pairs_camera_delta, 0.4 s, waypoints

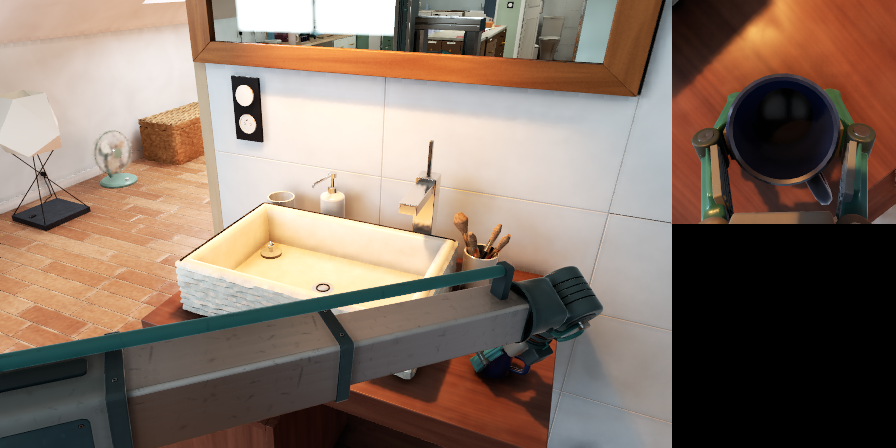R 278 236 883, -21 58 79, 90 -19 38, 56. Base. Camera 626, 0 -90 -44

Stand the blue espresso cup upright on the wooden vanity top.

position x=+0 y=+2 z=+1 rotation rx=+0.0 ry=+0.1 rz=-0.1 grip=+31 | base forward=+0 left=+0 turn_left=+0.0
